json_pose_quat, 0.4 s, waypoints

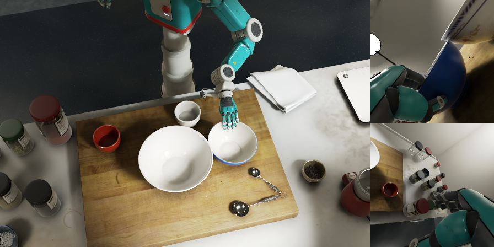R 332 58 467, 0 0 -100, 100 0 0, 63, tips 10 -8 81, 14 69 82, 3 70 83, -8 70 80, -19 69 68. L 315 402 93, 46 37 -81, -63 -50 -59, 0, tips 11 -23 81, 13 -33 81, 2 -33 81, -11 -33 81, -20 -41 72. Camera 962 701 1248, -43 -30 -85, -54 84 -2
{"right": {"position": [0.332, 0.058, 0.467], "rotation": [0.001, -0.707, -0.707, 0.002], "gripper": 0.063, "thumb": [0.010, -0.008, 0.081], "index": [0.014, 0.069, 0.082], "middle": [0.003, 0.070, 0.083], "ring": [-0.008, 0.070, 0.080], "little": [-0.019, 0.069, 0.068]}, "left": {"position": [0.315, 0.402, 0.093], "rotation": [0.281, -0.856, 0.412, -0.136], "gripper": 0.000, "thumb": [0.011, -0.023, 0.081], "index": [0.013, -0.033, 0.081], "middle": [0.002, -0.033, 0.081], "ring": [-0.011, -0.033, 0.081], "little": [-0.020, -0.041, 0.072]}}

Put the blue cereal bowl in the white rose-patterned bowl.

{"right": {"position": [0.332, 0.059, 0.467]}, "left": {"position": [0.307, 0.408, 0.105], "rotation": [0.278, -0.858, 0.410, -0.136], "thumb": [0.014, -0.052, 0.063], "index": [0.013, -0.018, 0.072], "middle": [0.003, -0.026, 0.078], "ring": [-0.007, -0.024, 0.077], "little": [-0.018, -0.040, 0.072]}}
